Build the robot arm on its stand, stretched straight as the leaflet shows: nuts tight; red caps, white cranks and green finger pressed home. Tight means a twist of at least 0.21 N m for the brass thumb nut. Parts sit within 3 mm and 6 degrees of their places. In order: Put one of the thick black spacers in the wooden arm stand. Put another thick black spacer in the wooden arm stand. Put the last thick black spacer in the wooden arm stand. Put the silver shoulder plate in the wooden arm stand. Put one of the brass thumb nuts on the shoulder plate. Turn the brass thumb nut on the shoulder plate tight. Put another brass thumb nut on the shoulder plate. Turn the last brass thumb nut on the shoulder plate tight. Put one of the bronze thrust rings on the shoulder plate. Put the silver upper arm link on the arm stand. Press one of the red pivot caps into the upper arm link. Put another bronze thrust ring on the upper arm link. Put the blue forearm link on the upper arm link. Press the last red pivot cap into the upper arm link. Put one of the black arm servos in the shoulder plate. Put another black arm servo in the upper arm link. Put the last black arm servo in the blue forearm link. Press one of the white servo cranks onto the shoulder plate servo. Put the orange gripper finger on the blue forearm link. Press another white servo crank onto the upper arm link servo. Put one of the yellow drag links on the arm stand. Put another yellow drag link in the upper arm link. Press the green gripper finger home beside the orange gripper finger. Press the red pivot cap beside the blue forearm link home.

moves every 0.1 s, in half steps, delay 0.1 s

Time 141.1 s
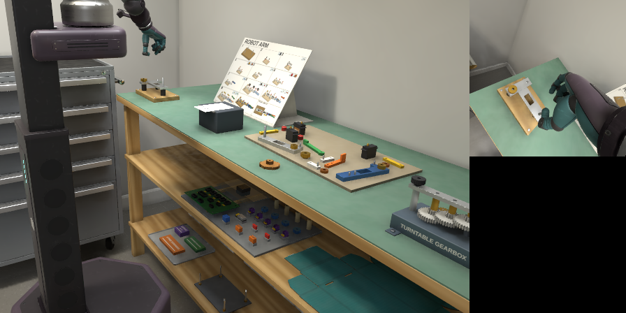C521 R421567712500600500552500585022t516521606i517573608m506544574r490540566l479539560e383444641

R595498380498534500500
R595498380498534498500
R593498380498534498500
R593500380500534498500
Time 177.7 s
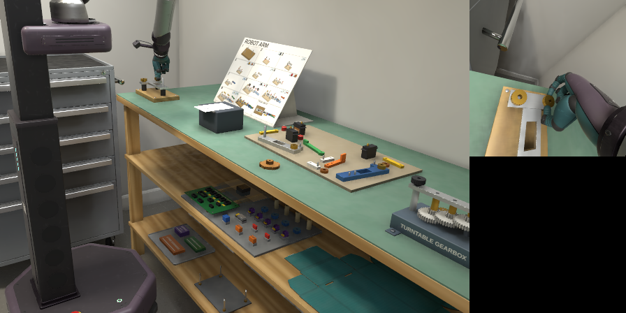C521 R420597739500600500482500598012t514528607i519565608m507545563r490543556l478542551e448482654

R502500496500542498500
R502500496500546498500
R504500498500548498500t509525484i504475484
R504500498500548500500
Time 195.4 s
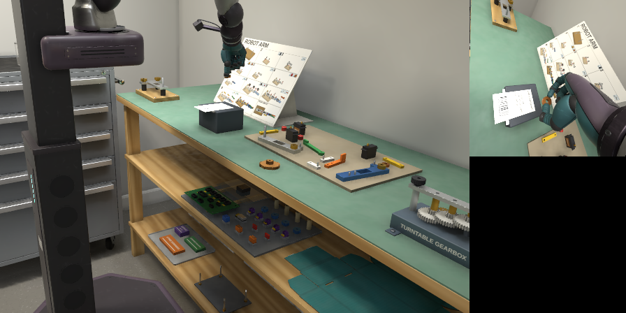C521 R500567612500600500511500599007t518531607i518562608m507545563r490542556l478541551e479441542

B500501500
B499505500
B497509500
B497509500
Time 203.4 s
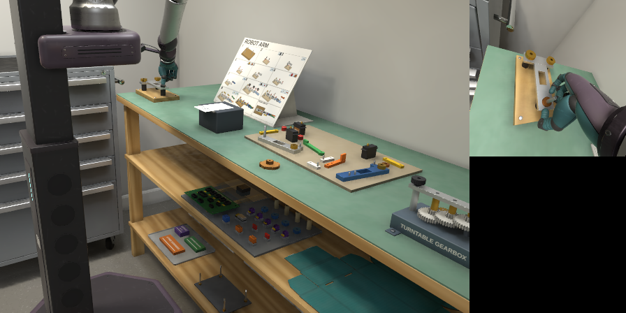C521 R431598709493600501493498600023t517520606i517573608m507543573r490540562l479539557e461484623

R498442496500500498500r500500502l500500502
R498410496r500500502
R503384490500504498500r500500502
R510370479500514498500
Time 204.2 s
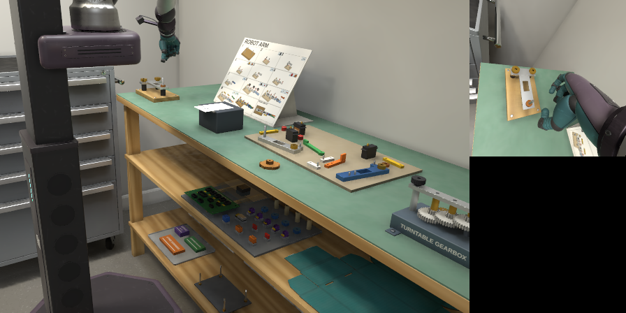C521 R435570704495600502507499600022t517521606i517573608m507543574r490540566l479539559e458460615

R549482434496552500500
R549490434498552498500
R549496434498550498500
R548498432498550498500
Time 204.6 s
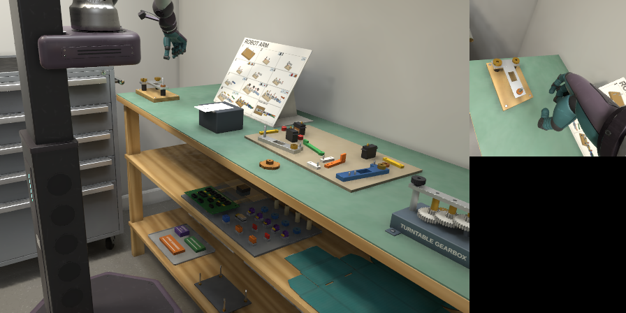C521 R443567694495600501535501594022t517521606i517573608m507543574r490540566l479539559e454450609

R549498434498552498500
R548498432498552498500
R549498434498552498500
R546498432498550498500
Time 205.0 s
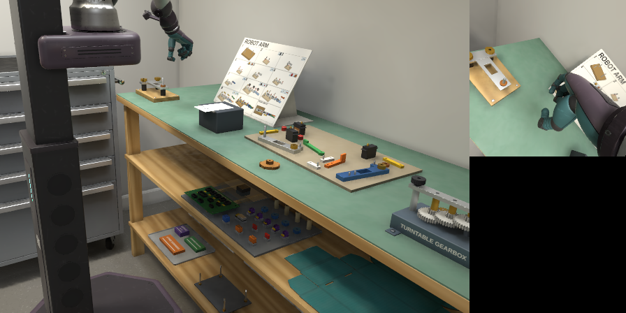C521 R451567683496600501560501580022t517521606i517573608m507543574r490540566l479539559e455447606

R549498434498550498500
R549498434498550498500
R548500432496552498500
R548500432496552498500e507494489
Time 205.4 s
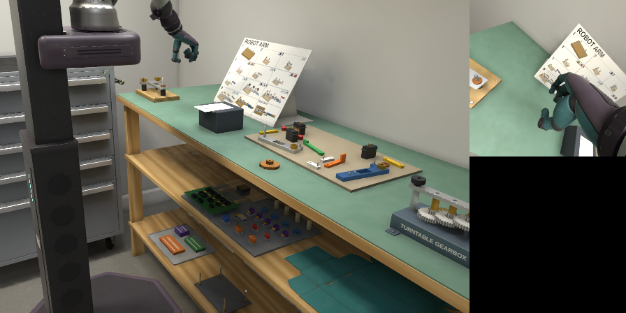C521 R459567673497600501580502559022t517521606i517573608m507543574r490540566l479539559e454444603

R548498432498552498500
R549498434498550498500
R549498434498550498500
R549498434498550498500
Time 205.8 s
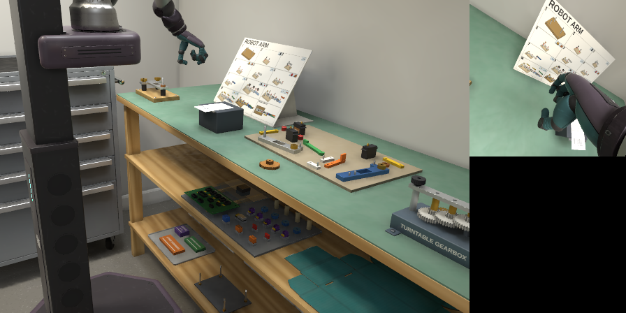C521 R467567663498600501594502534022t517521606i517573608m507543574r490540566l479539559e455443601

R549498434498552498500
R549498434498552498500
R549498434498552498500
R549498434500550498500e518502486
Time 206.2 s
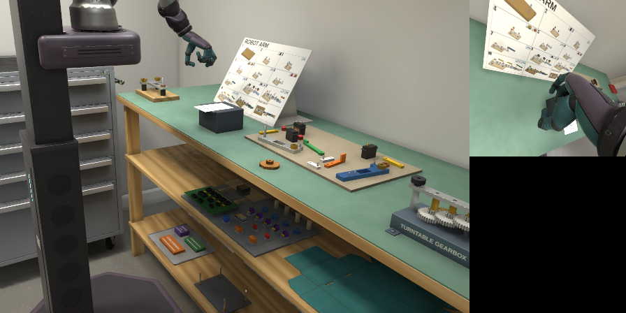C521 R475567652499600500600501505022t517521606i517573608m507543574r490540566l479539559e456442599

R549500434500550498500
R548500432500550500500
R545500438498548500500
R536498447498540498500
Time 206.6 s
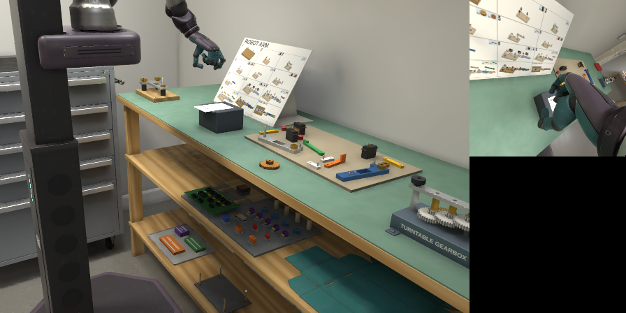C521 R483567642499600500597501477022t517521606i517573608m507543574r490540566l479539559e459442597

R526498461500530498500
R513498476
hold
hold
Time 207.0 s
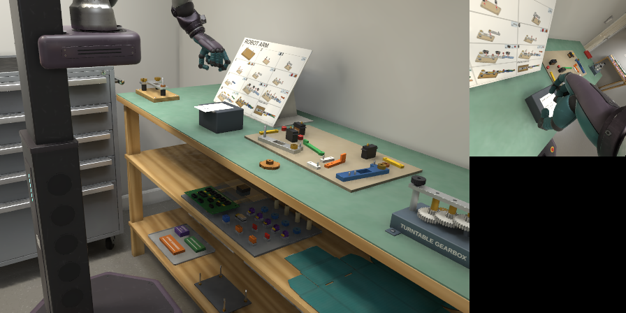C521 R487567636500600500592500462022t517521606i517573608m507543574r490540566l479539559e460442596

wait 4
R502500496
R501500494
hold
hold
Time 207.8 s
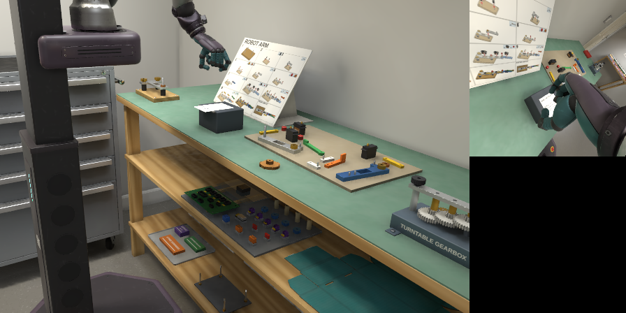C521 R487567636500600500592500461022t517521606i517573608m507543574r490540566l479539559e460442595

hold
R500498496
Rt500499503i500502504m499500503
Rt501492511i500511513m499503518
Rt502480516i501523516m498520539
Rt500472513i504525511m500552545
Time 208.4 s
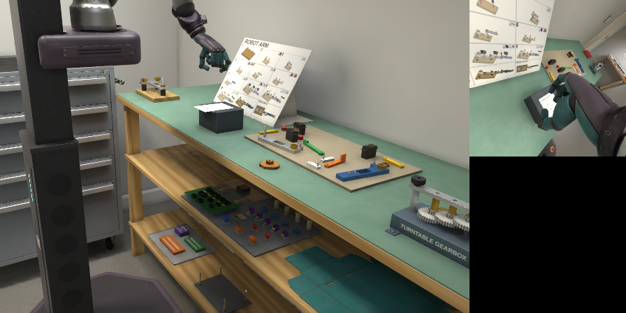C521 R487567635500600500592500461026t517519611i516577614m506543580r490540566l479539559e460442595

Rt499477506i505517504m501554532
Rt498486500i506506500m502539510
Rt498494499i504504499m501519500
Rm500509499
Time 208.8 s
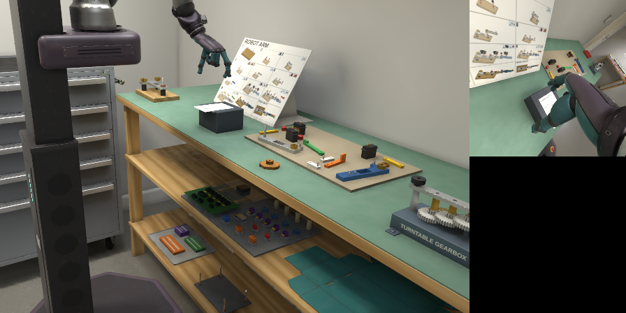C521 R487567635500600500592500461095t517490624i521603625m506598626r490540566l479539559e460442595

Rt499499500
hold
Rt500504501i500496501m500496500
R508498485500508500500t500513501i500484501m500487500
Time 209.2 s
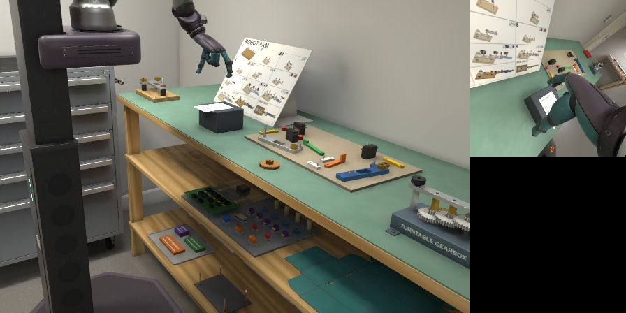C521 R487567635500600500592500461096t515487623i524605624m506606625r490540566l479539559e460442595

R519498472500520500500t500513501i500484501m500487500
R531498456500532500500t500512501i500488500m500487500
R540500447500542500500i500488500m500488500e524506483
R543500441500546500500t500505498i500487500m500488500e528508479
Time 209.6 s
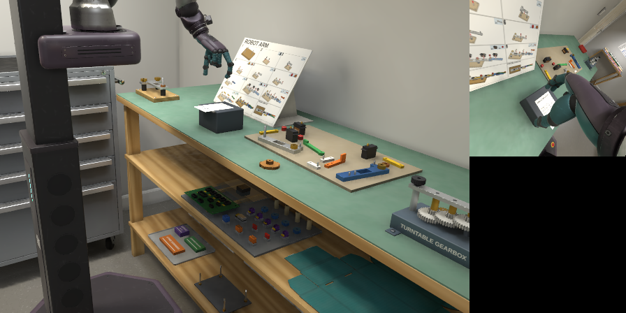C521 R491567631500600500587500451071t515503625i524588625m506591625r490540566l479539559e461442594

R547500436500550500500t500509499i500488500m500488500
R547498434500550500500t500511500i500495500m500489500
R547498436500550500500t500512500i500496500m500495500
R547498434500550500500t500510500m500496500
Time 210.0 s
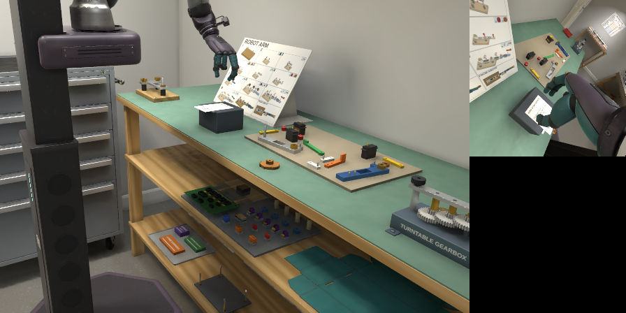C521 R498567621500600500571500429048t515513624i524575625m506576625r490540566l479539559e465443591

R547500436500550500500t500502500i500496500
R547498434500550500500t500501500i500499500e529512474
R549498436500548500500t500501500i500499500e533514472
R547498436500548500500t500507499i500497499m500497499r500500499l500501499e533516470
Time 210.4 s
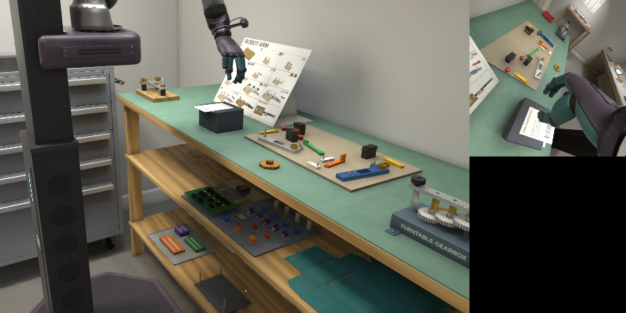C521 R506567611500600500548500412040t515518624i524572625m506573625r490540566l479539559e469444587

R547500436500550500500t500501500i500499500m501500500r500500501l500500501
R547500434500550500500t500501500i500501500l500500501
R547498434500550500500m500501501r500500501
R547498434500550500500
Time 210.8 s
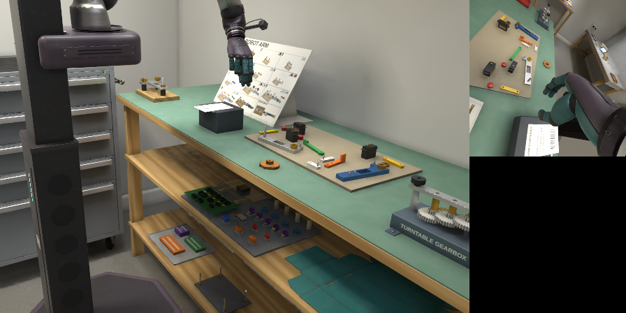C521 R514567601500600500522500402036t515521624i524572625m507573625r490540566l478539560e474446582

R547500436500548500500
R547500436500550500500e534524468
R547500436500548500500e534526466
R547498436500550500500e534528464
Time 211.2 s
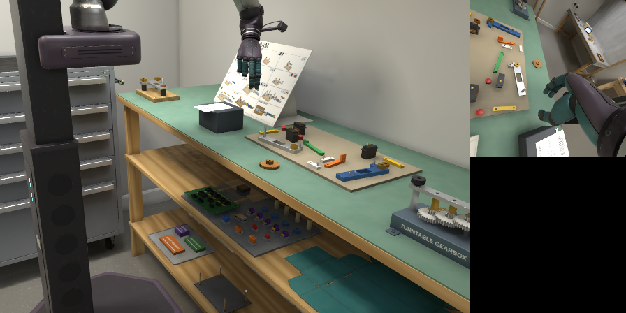C521 R522567591500600500494500400037t515521624i524572625m506573625r490540566l478539560e479449578

R547498436500550500500
R547498436500550500500
R547500436500548500500
R547500436500548500500
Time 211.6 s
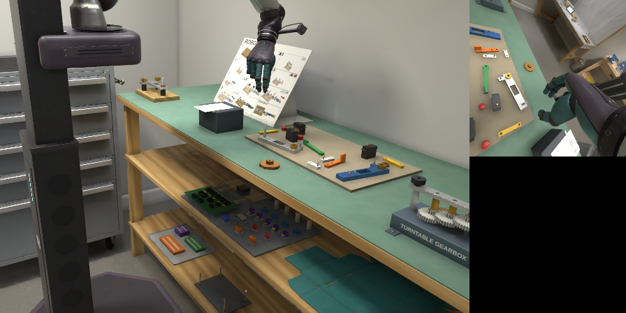C521 R529567581500600500467500406037t515521624i524572625m506573625r490540566l478539560e484454572

R547500436500550500500
R547508436500550500500e534546460
R547516436500548500500
R543544439500546500500
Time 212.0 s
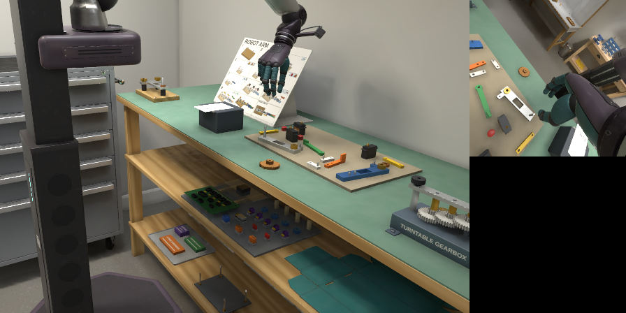C521 R537568571500600500442500419037t515521624i524572625m506573626r490540566l478539560e489459567

R540572443500542500500
R527602459500532500500
R517622476
R505620489500508498500e526598497
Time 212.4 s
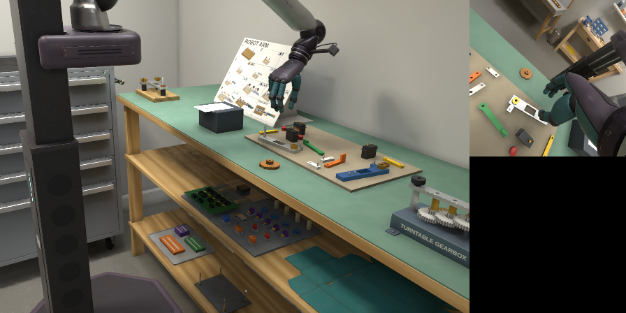C521 R544580562499600500425499433037t515521624i524572625m506573626r490540566l478539560e496473562

R500606496
R498570498
R498538498
hold
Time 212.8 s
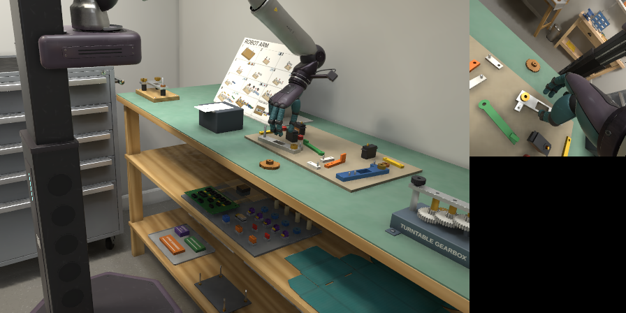C521 R544596562499600499424499435037t515521624i524572625m506573626r490540566l478539560e499487562

hold
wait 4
R496498500
R496498502
hold
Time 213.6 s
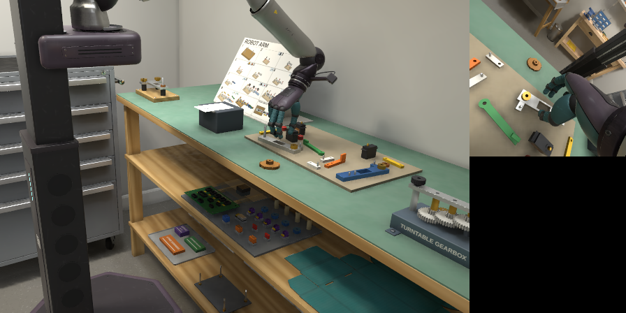C521 R544597562500600500424500435037t515521624i524572625m506573626r490540566l478539560e499488562

hold
hold
R496518500
R494538501
R494552501
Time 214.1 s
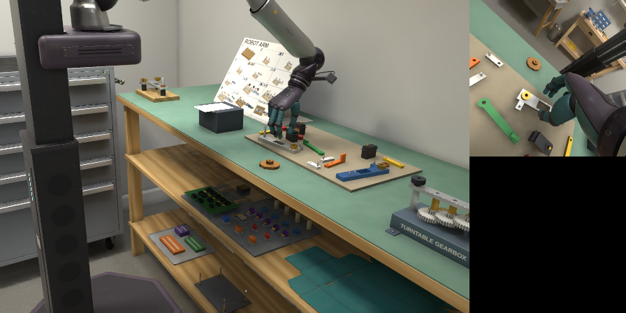C521 R544597562500600500424500435037t515521624i524572625m506573626r490540566l478539560e499489563

R496550498
R496536498
hold
hold
